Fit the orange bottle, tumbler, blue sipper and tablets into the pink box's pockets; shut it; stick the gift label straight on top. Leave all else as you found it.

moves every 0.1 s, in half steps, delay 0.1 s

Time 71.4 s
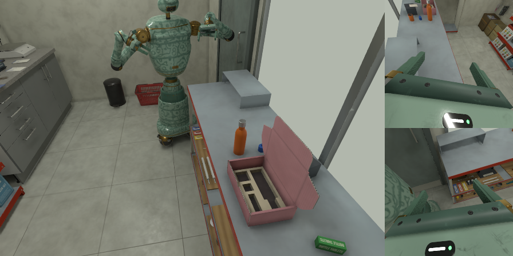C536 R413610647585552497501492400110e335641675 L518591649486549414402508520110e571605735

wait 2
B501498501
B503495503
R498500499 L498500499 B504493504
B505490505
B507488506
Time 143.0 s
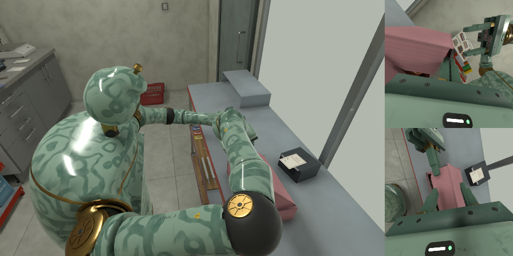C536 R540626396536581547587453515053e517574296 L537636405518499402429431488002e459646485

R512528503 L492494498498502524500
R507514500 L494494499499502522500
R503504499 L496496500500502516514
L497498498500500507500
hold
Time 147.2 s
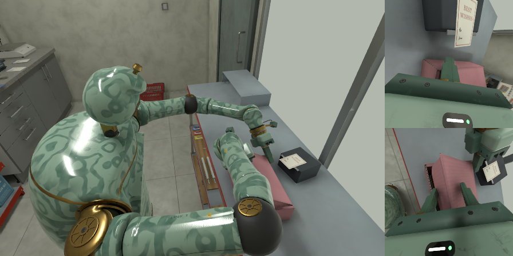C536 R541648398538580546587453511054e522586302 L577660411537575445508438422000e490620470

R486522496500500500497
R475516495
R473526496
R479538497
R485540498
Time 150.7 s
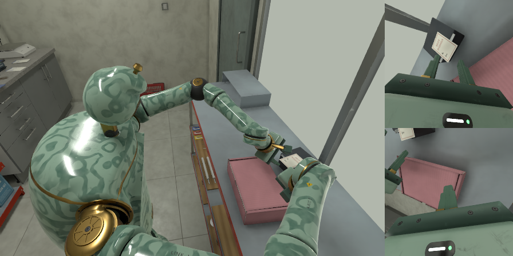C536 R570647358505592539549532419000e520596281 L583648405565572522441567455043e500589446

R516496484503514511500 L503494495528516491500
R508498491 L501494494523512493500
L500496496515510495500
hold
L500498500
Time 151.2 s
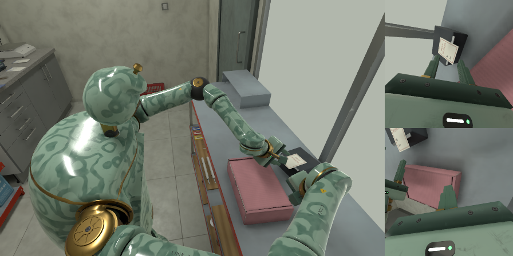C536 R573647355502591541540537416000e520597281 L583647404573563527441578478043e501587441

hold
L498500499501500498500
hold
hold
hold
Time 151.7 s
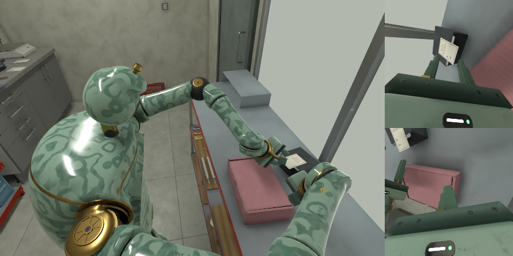C536 R573647355502591540540536416000e520597281 L584647404573562528442578478043e501587441

L510512506500498500506
L523524511
L527526513
L523522511
L520518509500500500500
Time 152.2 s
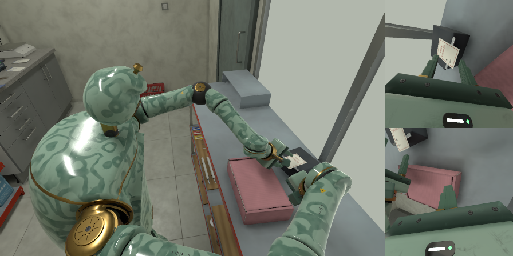C536 R573647355502591540540536416000e520597281 L589652406573562529442578477049e502591440

L517514507
L509508505
L502502501
hold
L498498499500500500460
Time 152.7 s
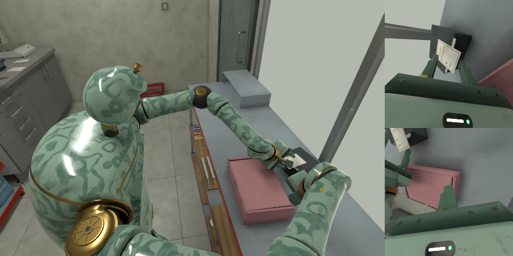C536 R573647355502591540540536416000e520597281 L592655408573562528442578477049e503595439

L498498499500500500460
L498498499500500500460
L507494504501500498482
hold
hold
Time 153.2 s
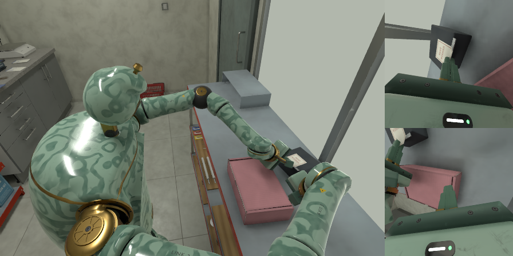C536 R573647355502591540540536416000e520597281 L592655408573563529442578477000e503595439

L497496501
L497488501
L497476498
L495454497
L492432498
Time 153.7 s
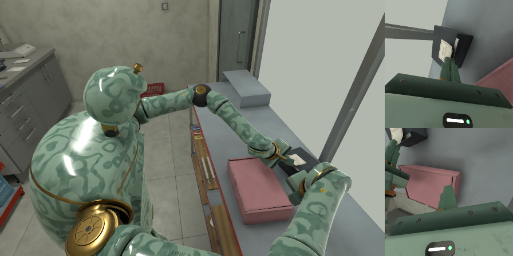C536 R573647355502591540540536416000e520597281 L591652407573563529442578477000e503593439

L482418492500502500500
L465420480499506502500
L440450465498512503500
L420486451498516503500
L410504448500518504500
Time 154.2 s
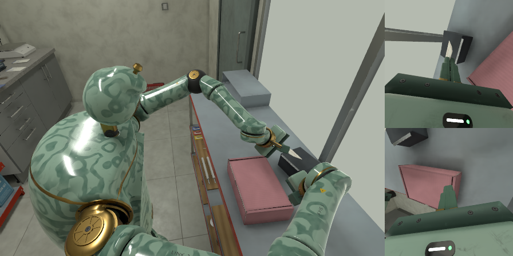C536 R573647355502591541540537416000e520597281 L581635401574563523439577481000e498580443

L409506445500518504500
L409506445498516503500e488472497
L412508449498516503500
L429508459500514504500
L450504471500510504500
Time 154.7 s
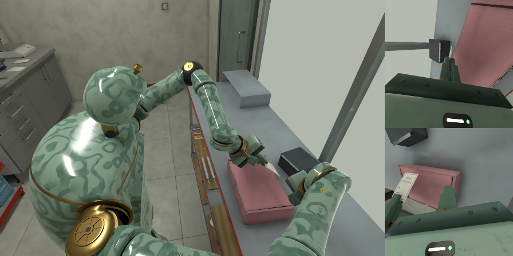C536 R573647355502591541540536416000e521597281 L557637387575566511435575491000e495572444

L474502485
hold
hold
hold
hold
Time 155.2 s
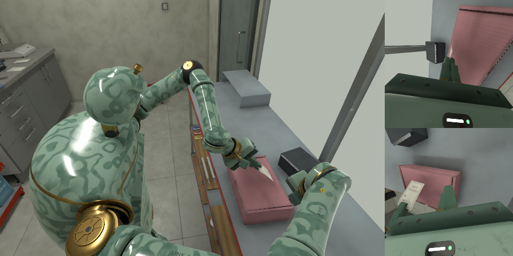C536 R573647355502591540540536416000e521597281 L553637385574567508434574493000e494571443

L498520503
R498500503 L497542510
R492506521 L489548507
R486512540 L480544502
R478518557500502500500 L477538500
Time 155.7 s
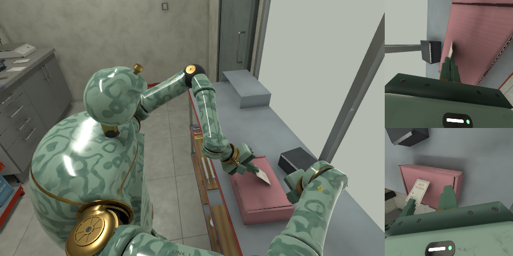C536 R572648359502591540540536416000e521597282 L551646386574567508433574493000e496575444

R476522565 L478534499
R476522569 L483530497
R476522569 L488528497500502500500
R474524568 L493522500
R475522567 L497516501
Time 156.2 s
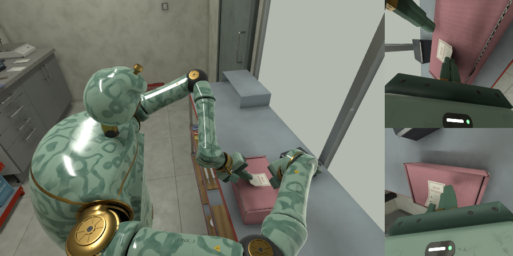C536 R566654376502591540539536415000e524600293 L547655385574567508434574493000e498579442

R479516555500502500500 L497508501
R485514538e502500529
R491516520
R494514506 L498502499499500502510
R496512500 L498500499499500502509
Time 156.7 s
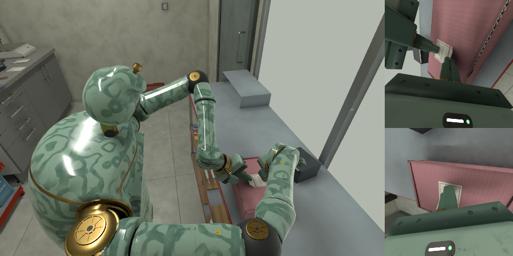C536 R561659387503591540538536415000e525602302 L547656386574566508434575493000e499580441

L498494499
R496510500 L489488498
R496508500 L480484498
R494500499 L478484499
R491490499 L479484504500500500540
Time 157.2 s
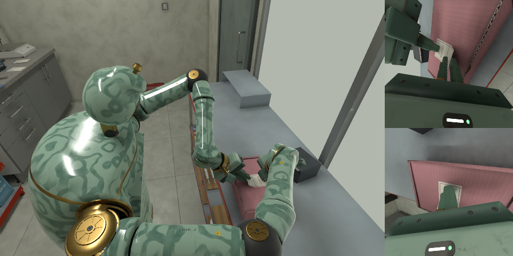C536 R561659387503591541538537415000e525602301 L544654385574567507433574493008e498579442

R480492498 L479478520500500500540
R471496497 L477470540500500500540
R470500496 L473460558500500500540
R474502497 L468452574500498500540
R482508499 L465450579500498500525
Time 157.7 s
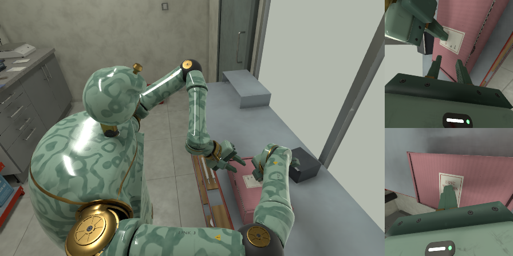C536 R555658387503591541538536415000e524601298 L537646395574567507433574493047e493573451

R489514498 L467452576
R497512498 L474462561
R497510498 L483474541
R494500499 L492486521
R492490498
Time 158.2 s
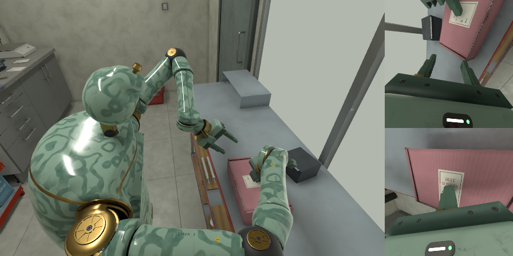C536 R554659387503591541539537415000e524602297 L530636411574567507434574492060e477567470

R480492498
R471496497
R470500496
R474502497
R483510497
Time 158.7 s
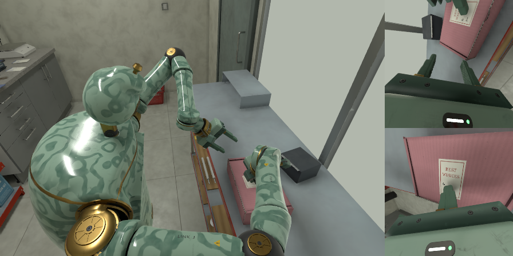C536 R548658386503591541538537415000e524601295 L530635411574567508434574492060e477567470

R489516498
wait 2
R496510500
hold
R496506500
R495482497
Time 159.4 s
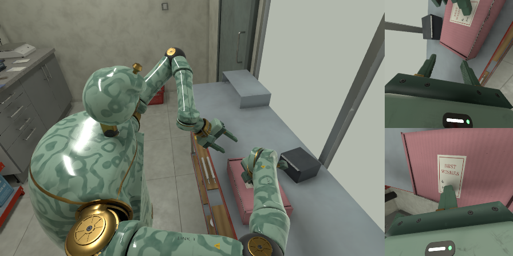C536 R547659385503591541539537415000e524601294 L530636411574567508434574492060e477567470

R492456486499500502540
R489440455500500500540
R483442423500498500540
R481450406500498500529
R482456399
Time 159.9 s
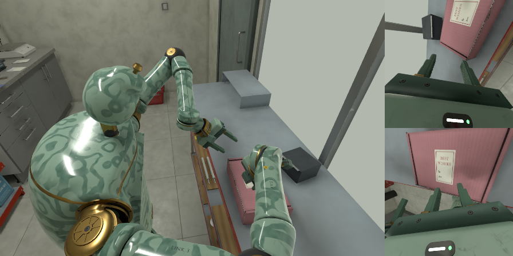C536 R544647373503591541539537415055e521595284 L530635411574567508434574492060e477567470

R482458399
R482460404
R485468422
R490478446
R495488474
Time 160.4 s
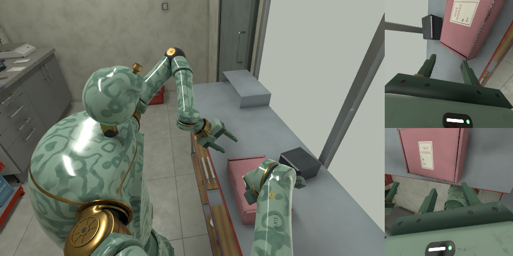C536 R540637349503591541539537415060e510592262 L530635411574567508434574492060e477567471

R498496492
hold
hold
hold
hold
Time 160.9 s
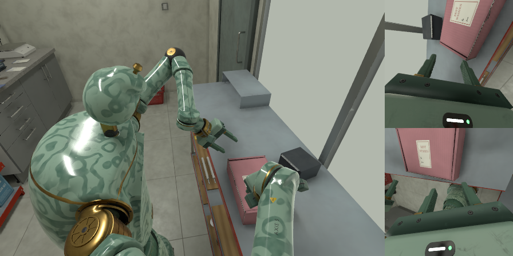C536 R540636347502591541539537415060e508592259 L530636411574567508434574492060e477567470

hold
hold
hold
hold
hold
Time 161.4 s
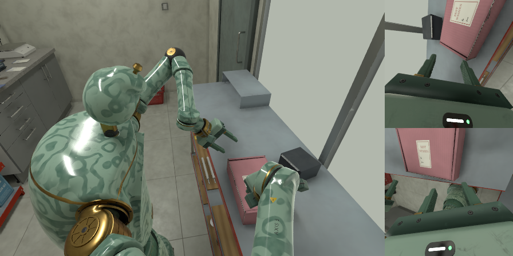C536 R540636347502591540539536415060e508592259 L530636411574567508434574492060e477567470

done
